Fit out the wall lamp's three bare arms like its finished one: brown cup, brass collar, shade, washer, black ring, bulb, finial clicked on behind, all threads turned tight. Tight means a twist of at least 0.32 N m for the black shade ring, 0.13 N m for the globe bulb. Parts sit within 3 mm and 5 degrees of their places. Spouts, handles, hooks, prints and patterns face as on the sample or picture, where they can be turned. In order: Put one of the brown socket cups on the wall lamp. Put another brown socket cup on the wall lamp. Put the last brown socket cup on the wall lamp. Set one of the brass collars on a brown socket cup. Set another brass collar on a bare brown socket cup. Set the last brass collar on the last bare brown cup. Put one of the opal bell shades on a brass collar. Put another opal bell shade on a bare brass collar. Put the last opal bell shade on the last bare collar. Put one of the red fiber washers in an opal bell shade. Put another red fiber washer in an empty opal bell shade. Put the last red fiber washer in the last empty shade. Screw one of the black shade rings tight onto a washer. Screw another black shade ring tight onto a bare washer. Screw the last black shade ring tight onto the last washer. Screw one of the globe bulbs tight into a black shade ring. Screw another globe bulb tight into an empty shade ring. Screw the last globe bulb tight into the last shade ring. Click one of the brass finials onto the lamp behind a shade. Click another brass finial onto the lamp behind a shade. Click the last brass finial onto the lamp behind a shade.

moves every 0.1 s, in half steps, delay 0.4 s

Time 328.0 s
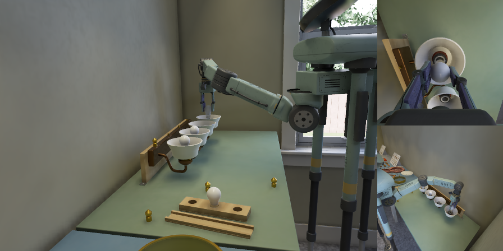C512 R524564656500600500593500462040e537520569

R500512498
R500524498
R498532500
R500530500
R500526500
R500522500
R500514500
R500508500
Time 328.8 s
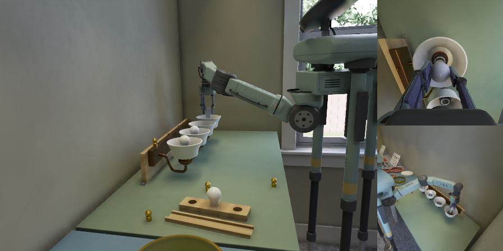C512 R524568656500600500593500462040e535522568

hold
hold
R500508500500544500500
R500508500500588500500
R500508500500614500500
R500508500500616500500
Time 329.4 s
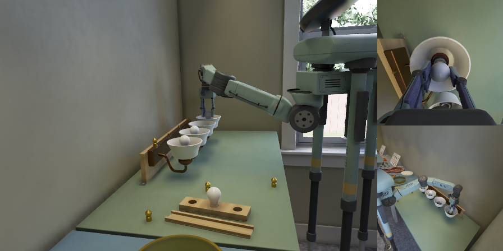C512 R524571656500600500593500462040e535523567

R500508500500618500500
R500508500500618500500
R500508500500616500500
R500508500500616500500
R500506500500614500500
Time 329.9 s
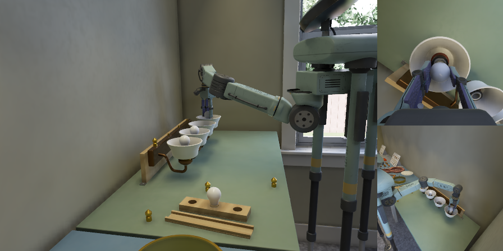C512 R524571656500600500539500408040e534526568

R500506500500614500500
R500506500500616500500
R500506500500616500500
R500506500500614500500
R500506500500618500500
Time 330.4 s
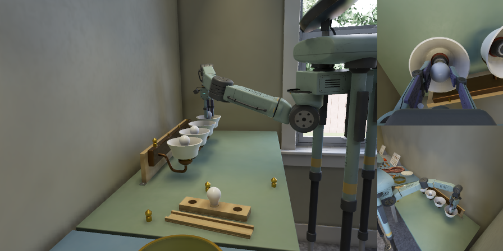C512 R524571656500600500443500418040e533529568

R502506500498618500500
R502506500498616500500
R502506500500618500500
R502506500500618500500
R502504500500614500500
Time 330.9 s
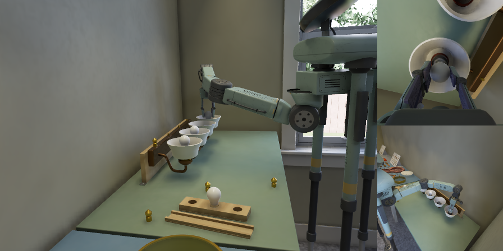C512 R524572656500600500400500505040e532531568

R502504500500616500500e500494500
R502504500500616500500
R502504500500616500500
R502504500498616500500
R502504500498616500500
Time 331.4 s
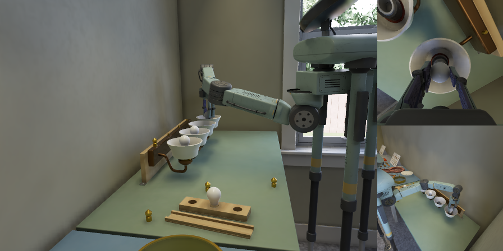C512 R524572656500600500451500587040e532533569

R500504498500616500500
R500504498500616500500
R500504500498616500500
R500502500498608500500
R500502500498570500500
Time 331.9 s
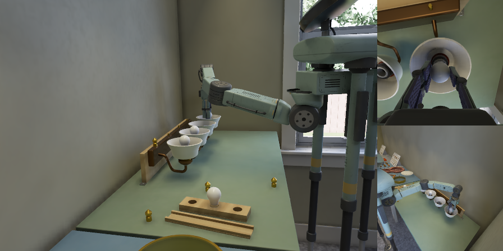C512 R524572656500600500548500588040e532534569

R500502500500528500500
hold
hold
R500502500500500500510
hold
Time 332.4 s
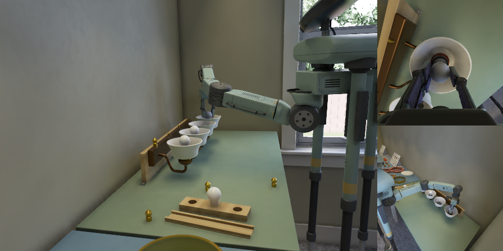C512 R524572656500600500597500525040e531535569

hold
hold
R500500500500492500500
R500500500500454500500
R500500500500412500500
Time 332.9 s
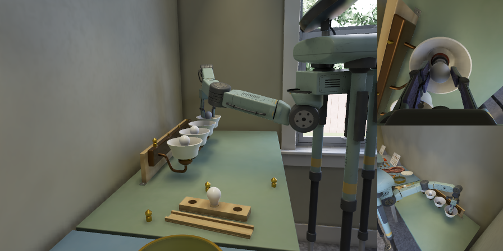C512 R524572656500600500597500525050e531535569

R500500500500388500500
R500500500500380500500
R500500500500382500500
R500500500500384500500
R500500500500382500500
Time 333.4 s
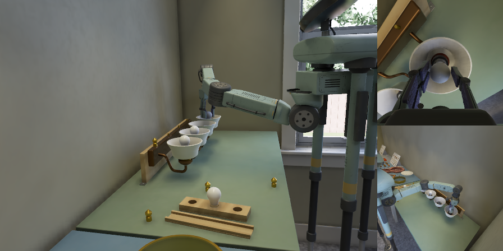C512 R524572656500600500579500561050e531535569

R500500500500382500500
R500500500500384500500
R500500498500382500500
R498500498500382500500
R500500500500382500500
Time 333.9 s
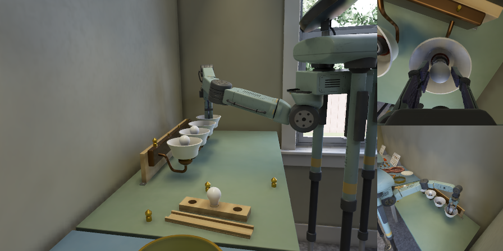C512 R524572656500600500487500599050e532532569

R500500500500382500500e500498498
R500500500500382500500
R500500500500384500500
R500500500500382500500
R500498500500382500500
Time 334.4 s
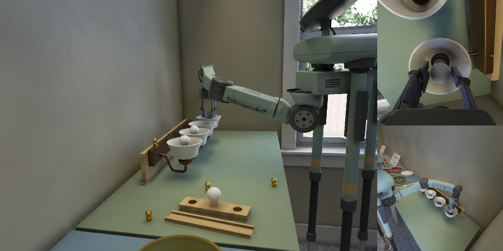C512 R524572656500600500408500539050e532529568

R500500500500382500500
R500500500500380500500
R500500500500380500500
R498500500500380500500
R500500500500382500500
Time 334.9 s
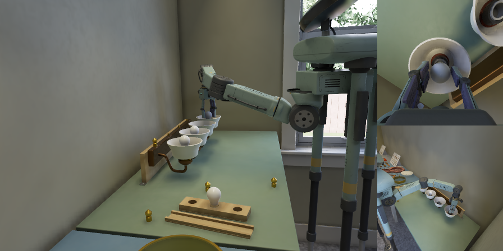C512 R524572656500600500419500441050e533527568

R500500500500382500500
R500500500500382500500
R500498500500382500500
R500500500500384500500e502496502
R500500500500382500500
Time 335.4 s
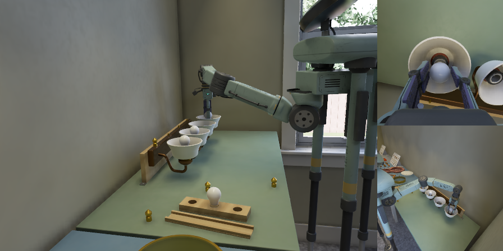C512 R524572656500600500511500401050e534523567

R500502500500390500500e502496500
R500498500500428500500
hold
hold
R500502500500500500488
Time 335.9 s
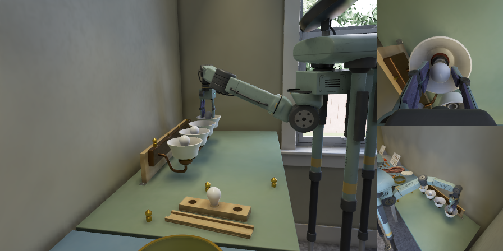C512 R524572656500600500591500458050e535521567

hold
R500500500
hold
R500500500500508500500
R500500500500548500500
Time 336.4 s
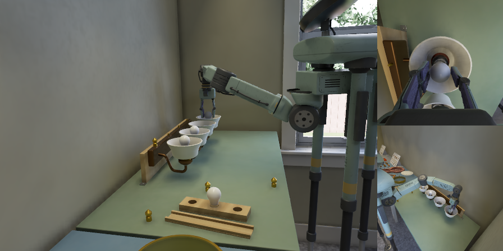C512 R524572656500600500598500480046e536520567

R500500500500590500500
R500500500500614500500
R500500500500616500500
R500500500500618500500
R500500500500620500500
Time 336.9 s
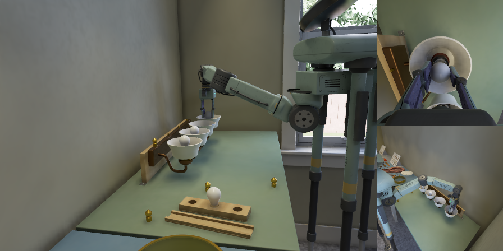C512 R524572656500600500591500459039e536521567

R500500500500620500500
R500500500500620500500
R500500500500618500500
R500500500500620500500
R500500500500620500500
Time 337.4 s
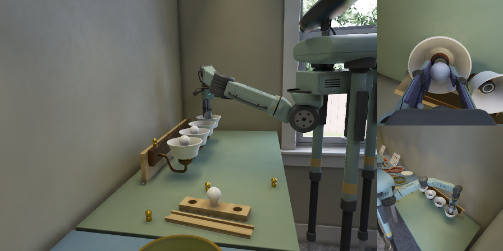C512 R524573656500600500512500401039e534525567

R500500500500620500500
R500500500500618500500
R500500500498618500500
R500500500498618500500
R500500500500620500500
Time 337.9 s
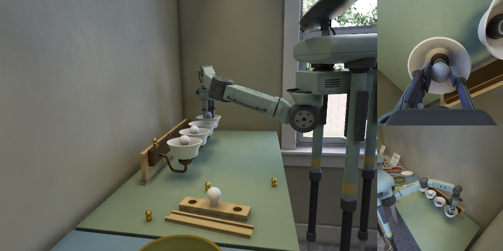C512 R524573656500600500420500440039e533528568

R500500500500618500500
R500500500500618500500
R500500500500618500500
R500500500500618500500
R500500500500616500500
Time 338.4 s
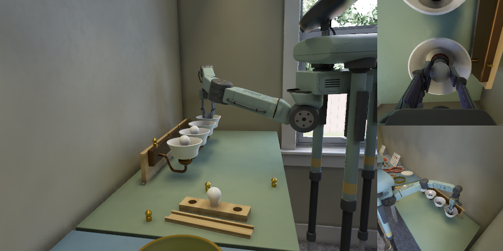C512 R524573656500600500408500540039e532531568

R500500500500620500500
R500500500500618500500
R500500500500618500500e502490500
R500500500500620500500
R500500500500616500500
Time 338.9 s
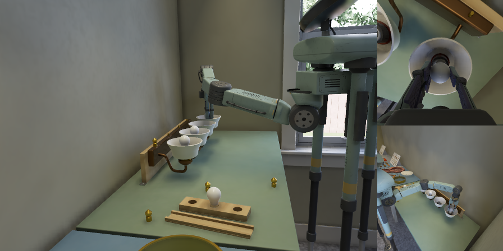C512 R524573656500600500488500599039e531534569

R500500500500618500500
R500500500500610500500
R500500500500572500500
hold
hold
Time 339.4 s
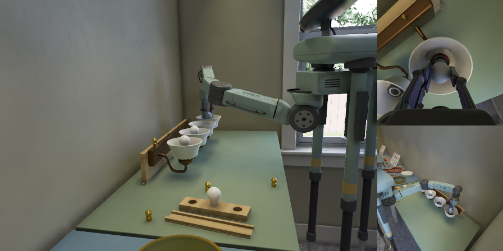C512 R524573656500600500580500560039e531534569

R500500500500500500500
hold
hold
R500500500500500500510
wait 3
R500500500500492500500
